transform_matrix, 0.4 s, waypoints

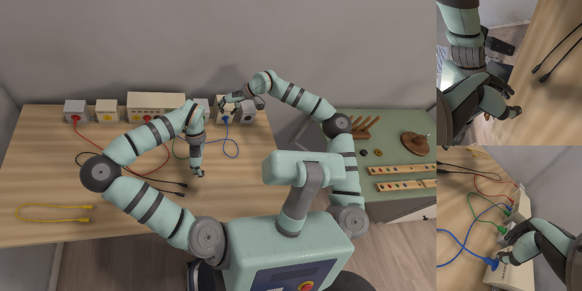R 641 61 921, 0 0 -100, 24 97 0, 26, tips 13 20 104, 18 59 105, 4 59 105. L 396 201 920, 11 -37 -92, 98 -13 17, 26, tips 13 -20 104, 18 -59 105, 3 -59 105. Base. Camera 2 339 1653, 53 -24 -81, -15 -97 19
right matrix: -0.971 0.238 0.001 0.641 0.238 0.971 0.002 0.061 0.000 0.003 -1.000 0.921; gripper: 0.026; thumb: 0.013 0.020 0.104; index: 0.018 0.059 0.105; middle: 0.004 0.059 0.105
left matrix: 0.181 0.977 0.113 0.396 0.921 -0.128 -0.369 0.201 -0.346 0.170 -0.923 0.920; gripper: 0.026; thumb: 0.013 -0.020 0.104; index: 0.018 -0.059 0.105; middle: 0.003 -0.059 0.105
base: 0.000 0.000 0.000

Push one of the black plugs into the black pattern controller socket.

right matrix: -0.971 0.238 0.001 0.641 0.238 0.971 0.003 0.060 0.000 0.003 -1.000 0.921; gripper: 0.027; thumb: 0.013 0.019 0.104
left matrix: 0.273 0.962 0.016 0.384 0.961 -0.272 -0.059 0.245 -0.052 0.032 -0.998 0.945; gripper: 0.027; thumb: 0.012 -0.019 0.104; middle: 0.004 -0.059 0.105
